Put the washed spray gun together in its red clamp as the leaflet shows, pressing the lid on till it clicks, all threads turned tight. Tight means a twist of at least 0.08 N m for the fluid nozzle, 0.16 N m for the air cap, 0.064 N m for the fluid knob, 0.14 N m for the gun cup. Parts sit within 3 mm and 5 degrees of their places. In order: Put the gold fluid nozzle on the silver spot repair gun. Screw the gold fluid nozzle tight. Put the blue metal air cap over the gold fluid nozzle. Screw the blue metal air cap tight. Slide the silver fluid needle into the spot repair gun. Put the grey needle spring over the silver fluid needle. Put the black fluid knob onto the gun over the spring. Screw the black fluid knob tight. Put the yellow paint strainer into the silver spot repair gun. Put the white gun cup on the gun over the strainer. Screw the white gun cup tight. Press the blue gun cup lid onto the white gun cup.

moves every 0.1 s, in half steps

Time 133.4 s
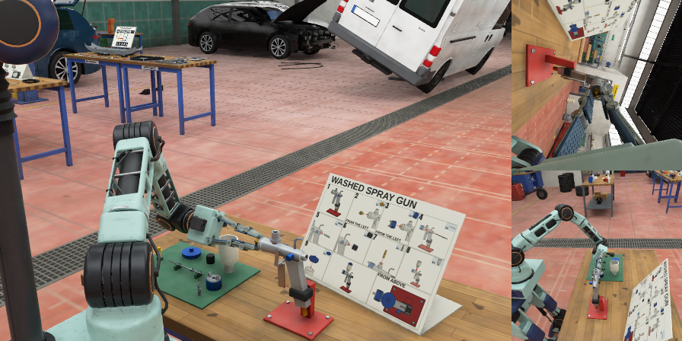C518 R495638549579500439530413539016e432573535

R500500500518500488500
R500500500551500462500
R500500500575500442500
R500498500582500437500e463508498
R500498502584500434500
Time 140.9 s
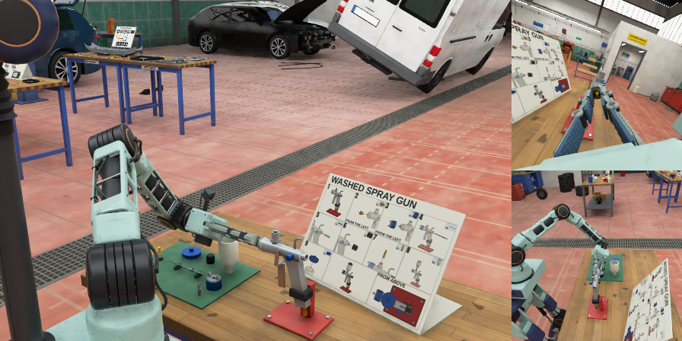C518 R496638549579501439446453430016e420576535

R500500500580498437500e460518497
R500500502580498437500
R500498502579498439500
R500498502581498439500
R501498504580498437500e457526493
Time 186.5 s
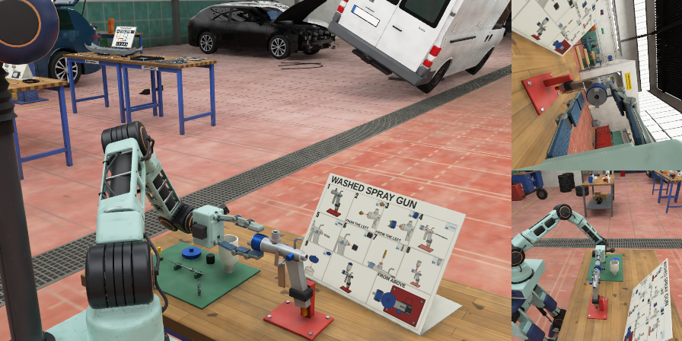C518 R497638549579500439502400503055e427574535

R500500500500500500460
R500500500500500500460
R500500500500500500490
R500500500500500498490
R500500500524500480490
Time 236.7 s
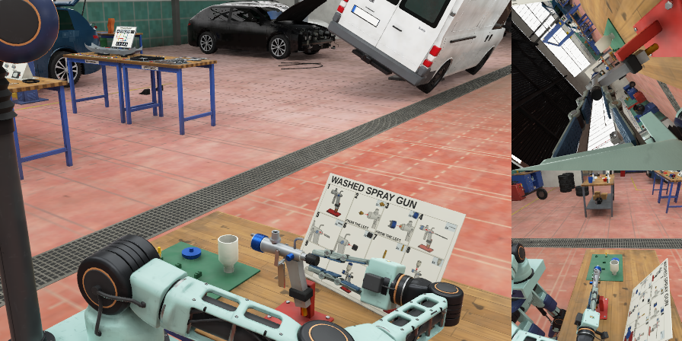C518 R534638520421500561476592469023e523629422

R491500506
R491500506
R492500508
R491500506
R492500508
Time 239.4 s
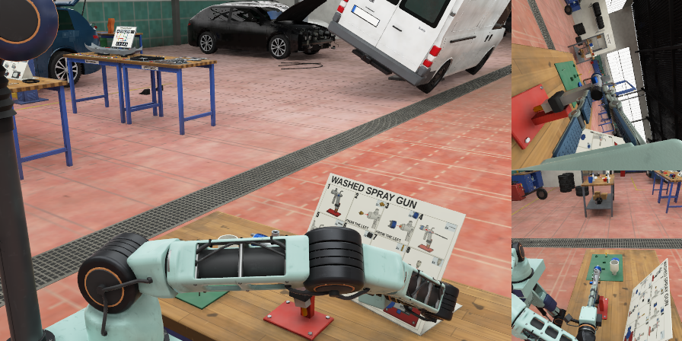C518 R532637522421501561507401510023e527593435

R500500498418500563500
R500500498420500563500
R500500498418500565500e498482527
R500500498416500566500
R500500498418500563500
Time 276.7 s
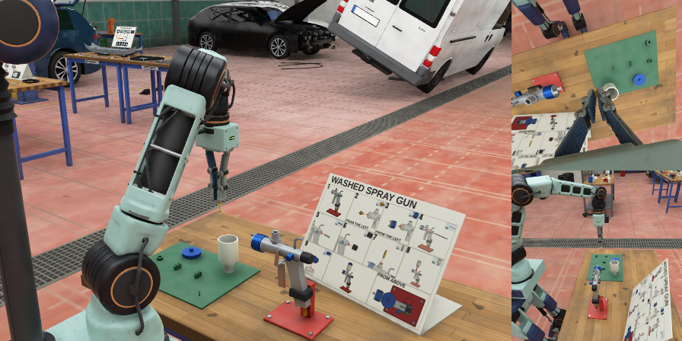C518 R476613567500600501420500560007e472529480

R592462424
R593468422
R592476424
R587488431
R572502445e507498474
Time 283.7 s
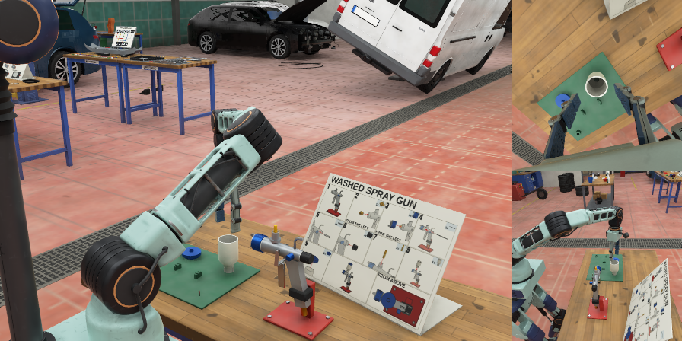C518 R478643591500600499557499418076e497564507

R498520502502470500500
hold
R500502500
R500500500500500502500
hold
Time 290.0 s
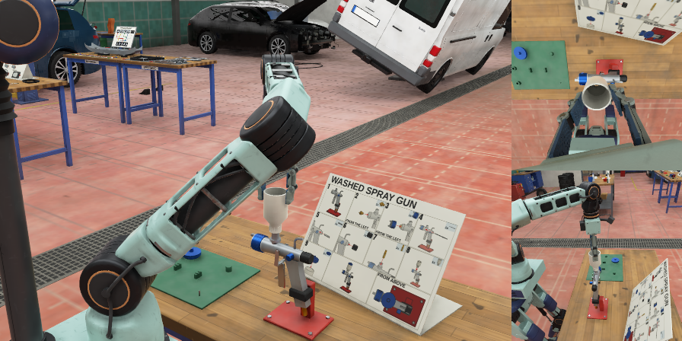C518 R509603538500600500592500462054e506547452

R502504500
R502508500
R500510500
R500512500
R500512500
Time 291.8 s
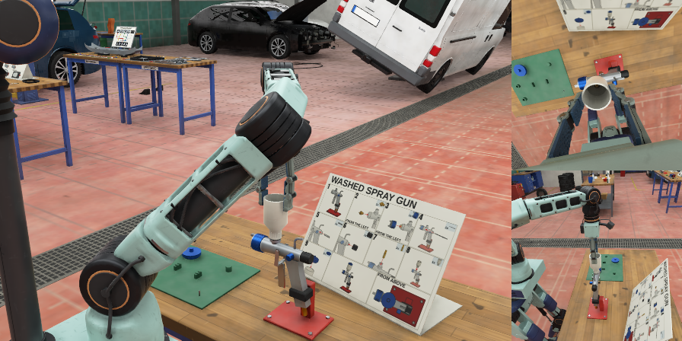C518 R509607539500600500576500435054e503544451

R502498498498606500500
R502498498498604500500
R503498497498604500500
R503498497498606500500e453466510
R503498495498606500500
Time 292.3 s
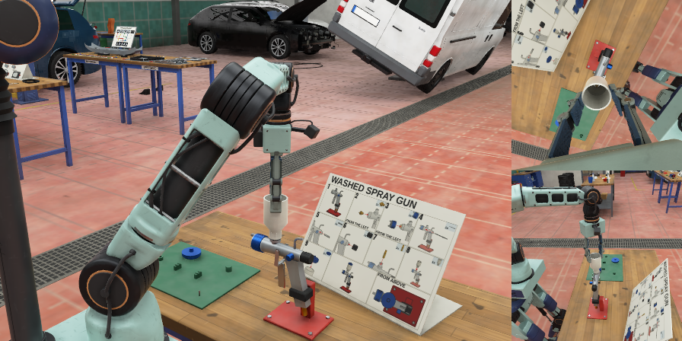C518 R509607539500600500489500401054e490534453

R503498495498608500500
R503498495498606500500
R503498495498606500500
R503498495496604501500e463484518
R503498495496606501500
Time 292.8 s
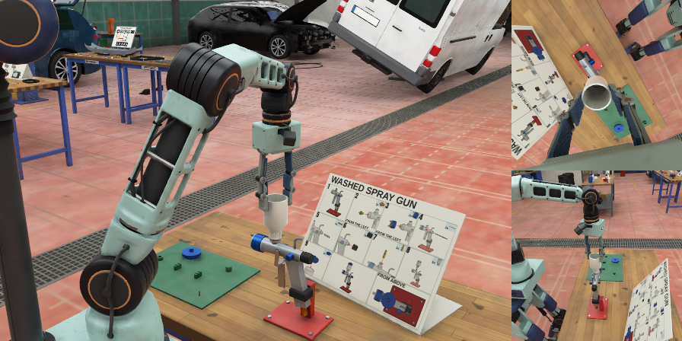C518 R509607539500600501411501454054e477527457

R503498493496606501500
R503498493497606503500
R503500493497606503500e485494514
R503500493497606503500
R503500493497606503500
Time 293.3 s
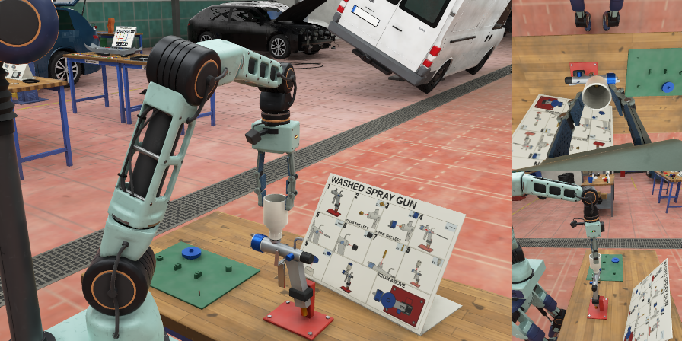C518 R509607539501600501413501549054e470524461

R501500494498604502500
R501500494498606502500
R501500494498606502500e493500506
R501500494500606502500
R501500494500606502500
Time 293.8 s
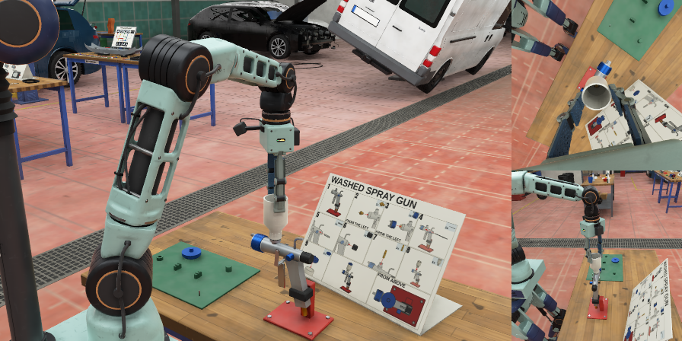C518 R509607539501600500492500600054e466523464

R501500494500606502500
R501500496500606502500
R501500496500606500500
R501500496500606500500e496498501
R501500496500606500500
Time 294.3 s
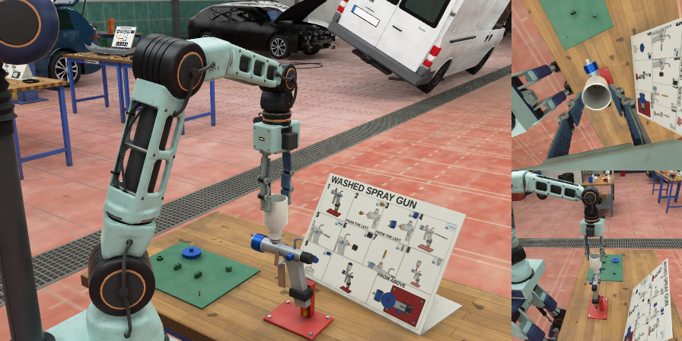C518 R509607539500600500578500562054e464523466

R501502496500606500500
R501502496500606500500
R501502496500606500500
R502502498498600500500
R502502498498562500500
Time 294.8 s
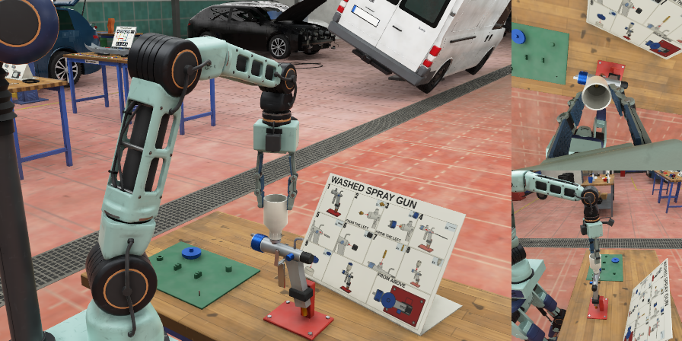C518 R509607539500600500596500471054e462522467

hold
hold
hold
R503502495500500500522
hold
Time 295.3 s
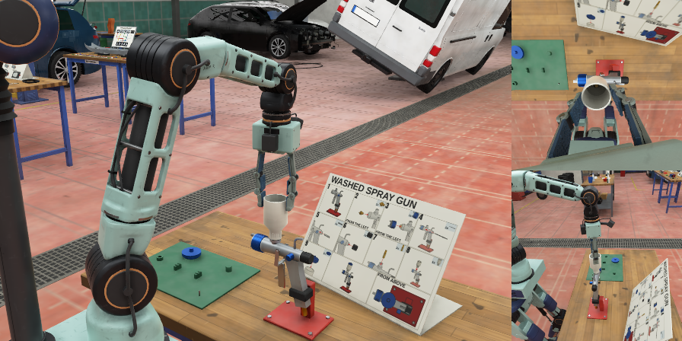C518 R509607538500600500593500462060e461522467

hold
hold
R498500502
hold
R500500500500478500500
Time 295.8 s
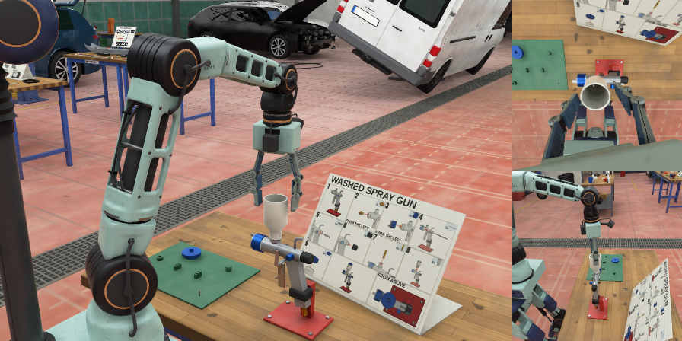C518 R509607538500600500593500464077e461522467

R500500500500436500500
R500500500500406500500e511502493
R500500500500396500500
R502500500500394500500
R500498500500396500500
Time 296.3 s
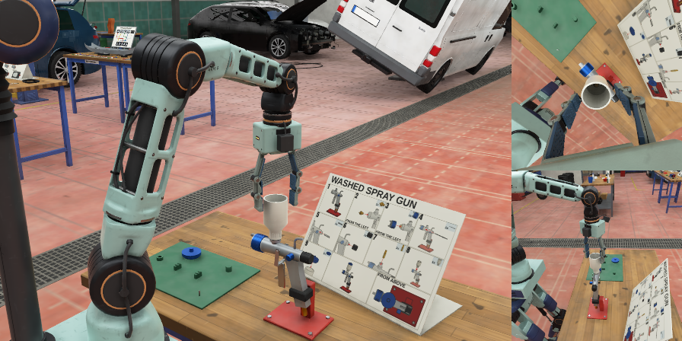C518 R509607538500600500587500550077e463522466

R500500500500396500500
R500500500500396500500
R500500500500396500500e512502491
R500500500500396500500
R500500500500396500500
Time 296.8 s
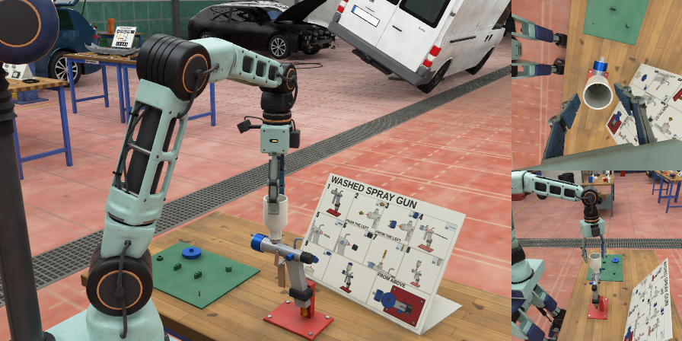C518 R509607538500600500508500600077e466523464

R498500500500394502500
R500500500500394502500
R502500500502396500500e516504488
R500500500502396500500
R500500500500396500500
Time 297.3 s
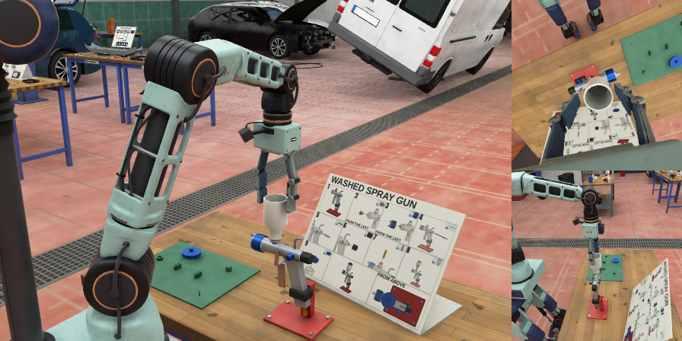C518 R509607538500600500421500561077e469524462

R500500500500394498500
R500500500500396500500e522506487
R500500500500398500500
R500500500500398500500e529512483
R498500500500396500500
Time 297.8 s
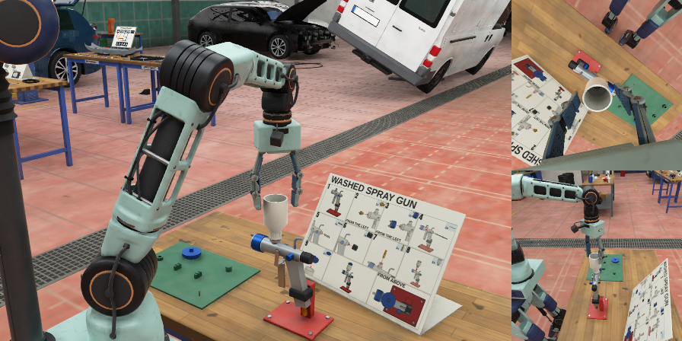C518 R509607538500600500405500469077e475526459

R500500500502396500500
R502500500502396500500e539518481
R500500500500396500500
R500500500500396500500
R500502500500398498500e549528483
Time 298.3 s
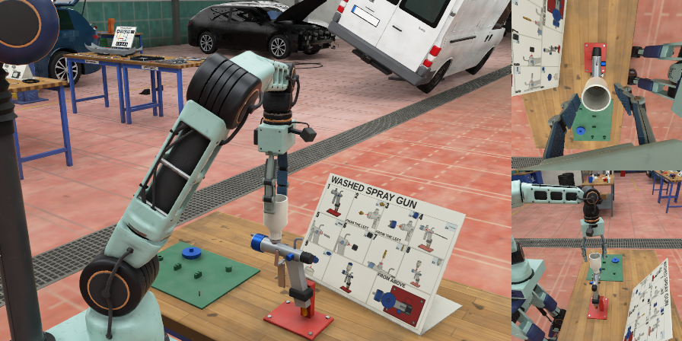C518 R509607538500600500474500403077e486531454

R500502500500396498500
R500500502500396500500
R500500500500396500500
R498502500500398500500
R498502500500396500500
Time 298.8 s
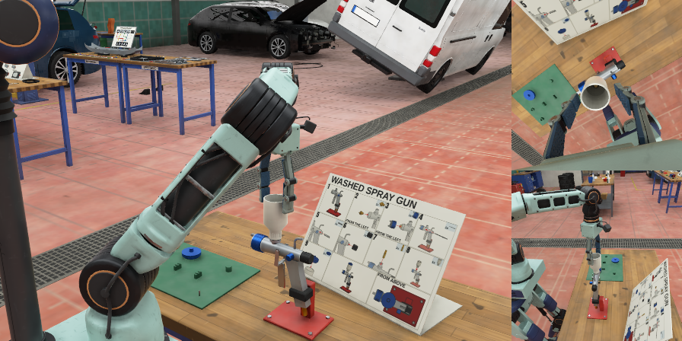C518 R509607538500600500565500424077e499540451

R500502500500396500500e551548497
R500500500500418500500
R500500500500462502500
hold
R500500500500500500500
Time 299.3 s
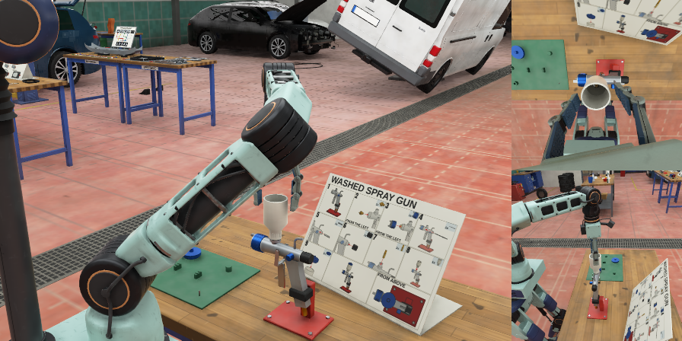C518 R509607538500600500593500462077e507548451

R500500500500500500460
R498500500500500500460
R500500500500502500460
R500500500500502500460
R502500500500500500460
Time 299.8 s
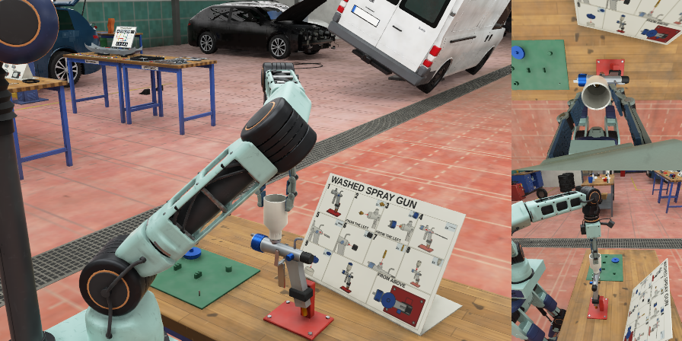C518 R509607538500600500592500462055e507548451

R502500500500500500490
R502500500500524500490
R502500500500566500490
R502500500500594500500
R504500499498604500500
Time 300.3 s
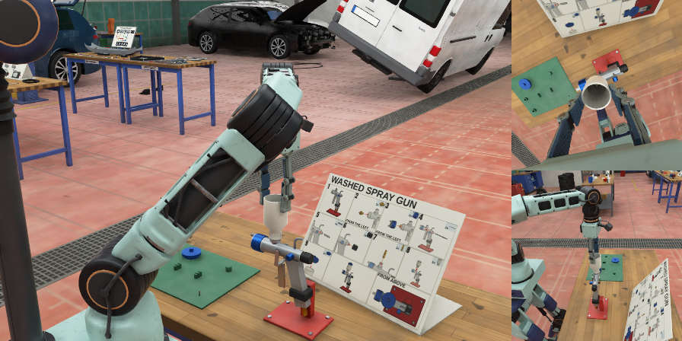C518 R509607539500600500562500422054e502543451

R504500499498606500500
R504500499498606500500
R505500497498606500500e451466511
R505500497498606500500
R505500497498606500500
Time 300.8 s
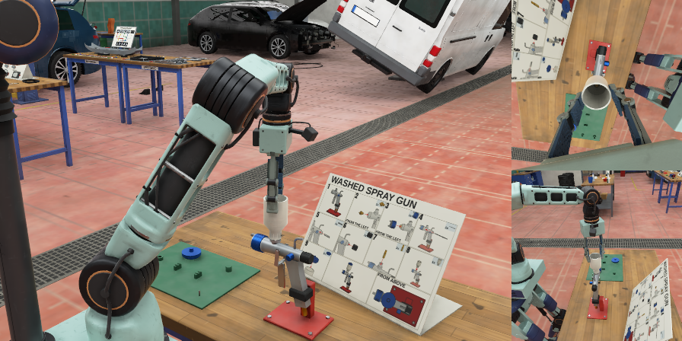C518 R508607539499600501470501405054e488532453

R505500495498606498500
R505500495496606499500e457476520
R505500493496606501500
R505500493496608501500
R505500493496608501500
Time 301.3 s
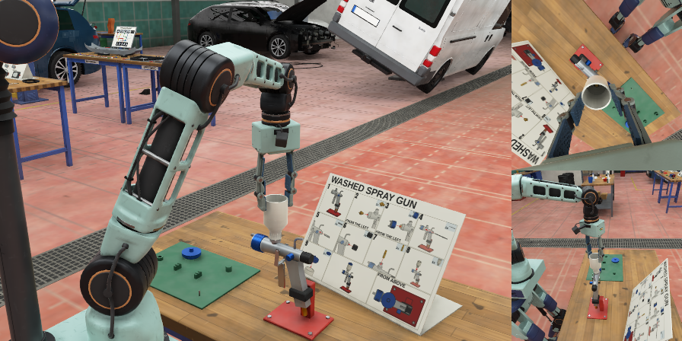C518 R509607539501600502404501472054e476526458

R505500493497606503500
R502500491497606503500e485496516
R502500491497606503500
R502500491497606505500
R500500492497606505500
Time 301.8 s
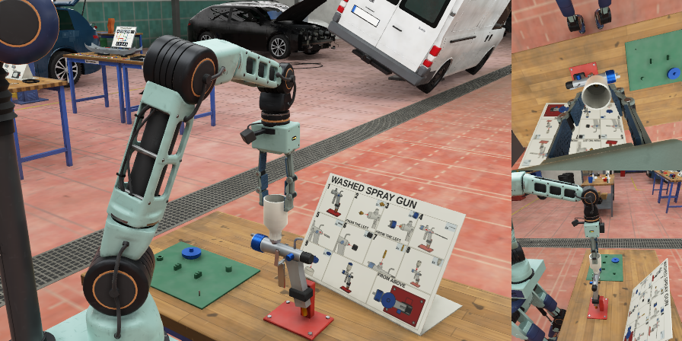C518 R509607539502600500423501564054e469524462

R500502492499608504500
R500502492501606504500
R500502492501606504500e495498503
R499502494501606504500e495500503
R499502494500606502500
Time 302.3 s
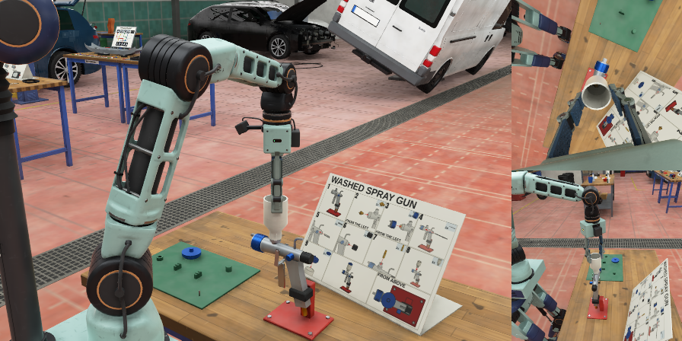C518 R509607539501600500512500599054e466523465

R499502494500604502500
R499502496500604502500
R499502496500606500500
R499502496500606500500
R500502498500606500500e496498501
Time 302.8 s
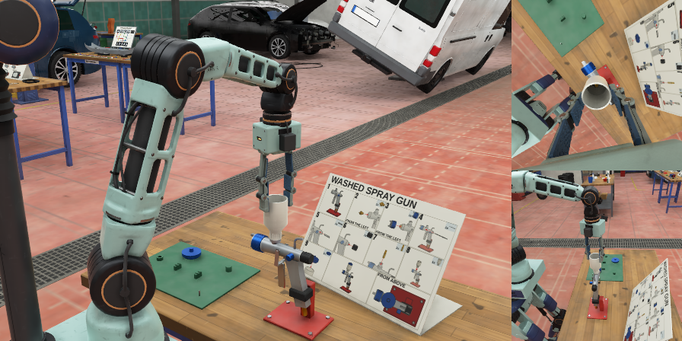C518 R509607539500600500589500546054e463523466

R500502498500606500500
R502502498500606500500
R502502498500604500500
R502502500500580500500
R502502500500540500500
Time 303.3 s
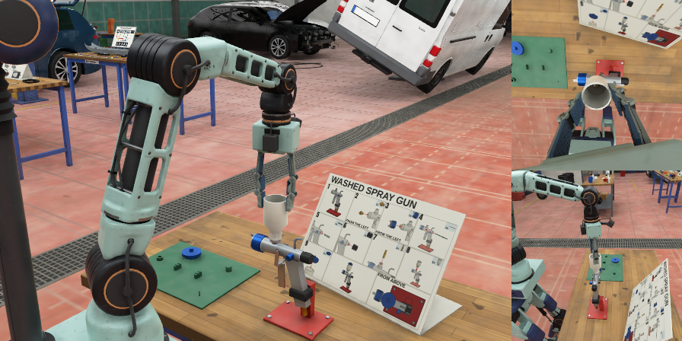C518 R509607539500600500593500463054e461522467

R504502499500510500500
hold
hold
R502500500
hold
hold
hold
R500500500500500500500
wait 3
R500500500500500500522
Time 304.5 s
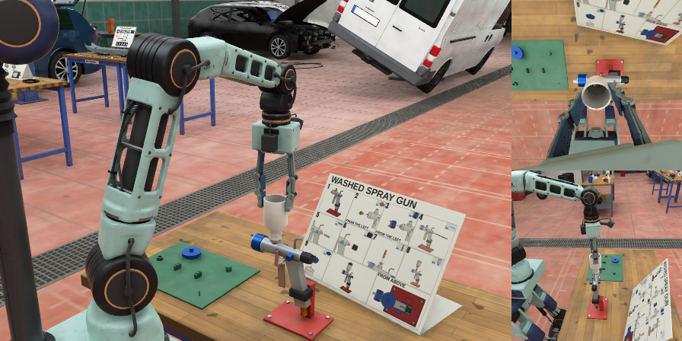C518 R509607539500600500592500462055e461522467

hold
hold
R500500500
R500500500500490500500
R502502500500452500500
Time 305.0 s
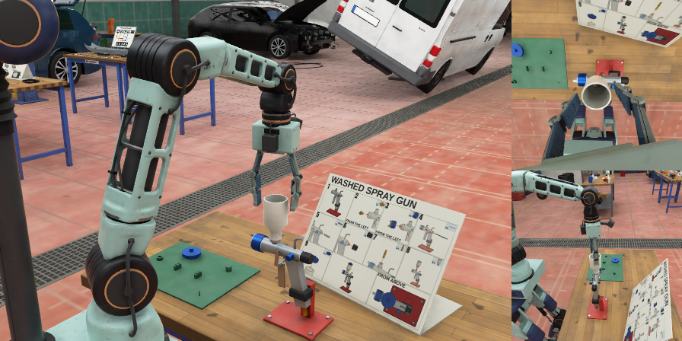C518 R509607539500600500595500468077e461522467

R504502499500414500500
R502502500500398500500
R500500500500396500500
R500500500500394500500
R500500500500396500500
